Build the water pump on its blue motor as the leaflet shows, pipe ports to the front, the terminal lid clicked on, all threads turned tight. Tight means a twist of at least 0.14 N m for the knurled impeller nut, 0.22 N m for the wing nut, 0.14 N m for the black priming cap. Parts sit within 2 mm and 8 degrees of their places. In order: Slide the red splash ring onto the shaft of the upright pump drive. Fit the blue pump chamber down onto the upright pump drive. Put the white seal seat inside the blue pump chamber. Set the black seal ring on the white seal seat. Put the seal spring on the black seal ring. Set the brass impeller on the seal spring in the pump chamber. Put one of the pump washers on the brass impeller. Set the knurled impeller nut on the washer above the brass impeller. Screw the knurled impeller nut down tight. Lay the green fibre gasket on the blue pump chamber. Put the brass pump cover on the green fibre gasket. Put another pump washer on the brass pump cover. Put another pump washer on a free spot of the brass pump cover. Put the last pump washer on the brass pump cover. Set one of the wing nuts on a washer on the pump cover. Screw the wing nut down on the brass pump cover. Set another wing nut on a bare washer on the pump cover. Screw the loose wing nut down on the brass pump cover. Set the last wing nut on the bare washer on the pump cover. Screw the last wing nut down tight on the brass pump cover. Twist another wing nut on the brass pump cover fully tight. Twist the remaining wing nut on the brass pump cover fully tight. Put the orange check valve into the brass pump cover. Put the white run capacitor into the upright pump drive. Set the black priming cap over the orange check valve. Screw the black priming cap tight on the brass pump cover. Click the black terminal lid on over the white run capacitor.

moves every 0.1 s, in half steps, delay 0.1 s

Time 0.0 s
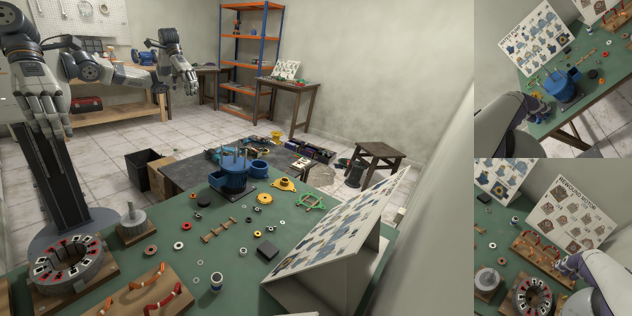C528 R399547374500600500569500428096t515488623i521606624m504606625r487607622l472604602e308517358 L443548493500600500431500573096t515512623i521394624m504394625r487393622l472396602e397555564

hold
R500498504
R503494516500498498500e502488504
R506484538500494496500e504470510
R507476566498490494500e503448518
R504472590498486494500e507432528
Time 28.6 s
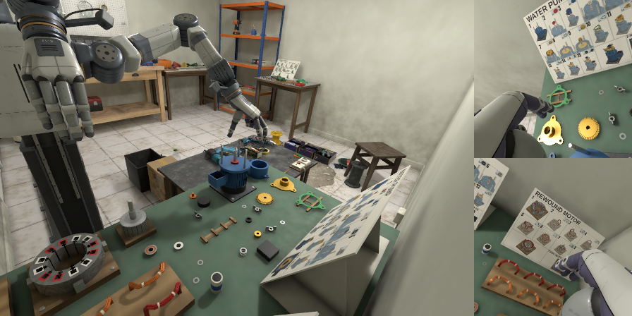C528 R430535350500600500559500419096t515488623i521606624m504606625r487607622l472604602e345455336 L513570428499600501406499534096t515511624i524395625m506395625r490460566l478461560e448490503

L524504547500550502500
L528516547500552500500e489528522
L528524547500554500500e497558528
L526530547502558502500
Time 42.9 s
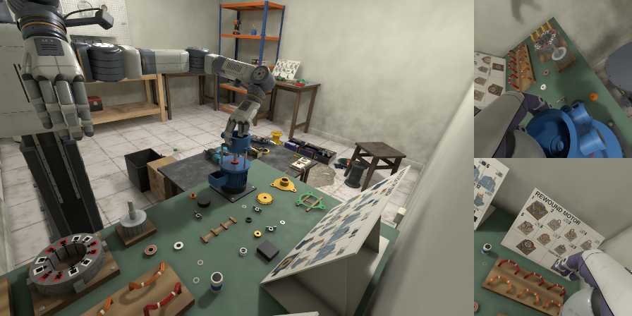C528 R429535351501600500559500419096t515488623i521606624m504606625r487607622l472604602e345455336 L506575435502600504564495576076t515496625i524406626m506405625r490460563l479461557e460518499

Lt502454491r500500497l501500498
Lr500500497l501499498
hold
L498496500r500499497l500500498
L498490500l500500498
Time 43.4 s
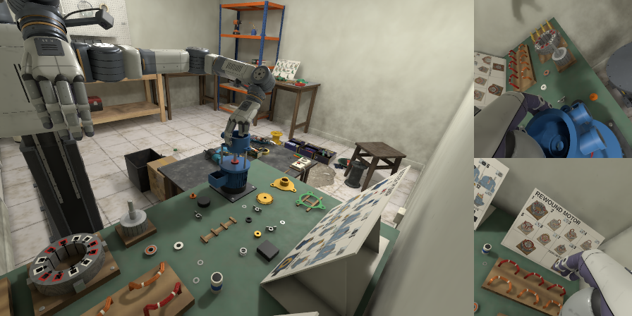C528 R429535351501600500559500419096t515488623i521606624m504606625r487607622l472604602e345455336 L506575435502600504564496577076t515496625i524406625m506405625r490460559l479460554e460519499

L496486502
R498500500 L494486504
L490488506r500499499l500499499
L490490506
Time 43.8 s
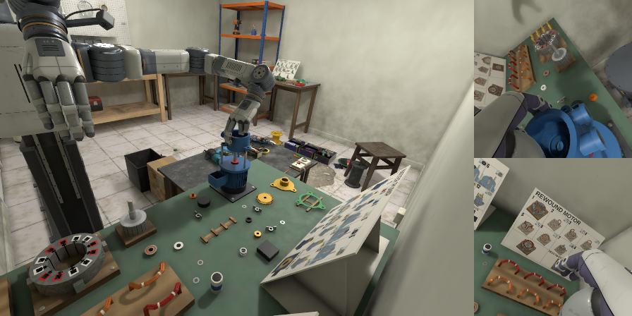C528 R430535351500600500559500419096t515488623i521606624m504606625r487607622l472604602e345455336 L505574436502600504564495576076t515496625i525406625m506405625r490459557l479460552e459518500

L494488504
Lt503454491r499499499l500499499
L498492500
hold
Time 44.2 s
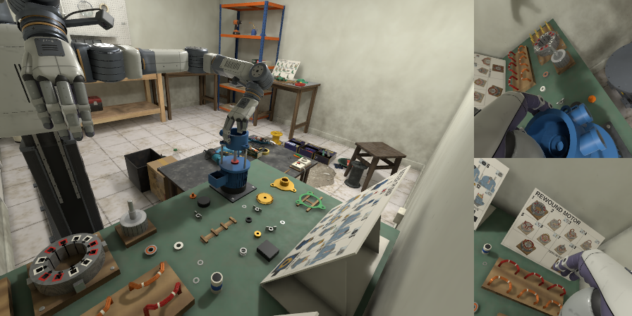C528 R430535351500600500559500419096t515488623i521606624m504606625r487607622l472604602e345455336 L504573437502600504564495576076t515496625i525406625m506405625r490458556l478458551e459518501

hold
hold
hold
L498494498
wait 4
L498494502500498502500
L498496502
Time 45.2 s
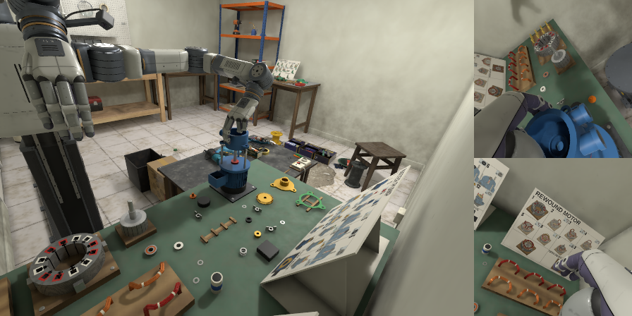C528 R430535351500600500559500419096t515488623i521606624m504606625r487607622l472604602e345455336 L504573437502600504564496577076t515496625i525406625m506405625r490458556l478458551e459518501

L498500502
L498504500
L498506500
L498506500t504454491i497526499r500499500
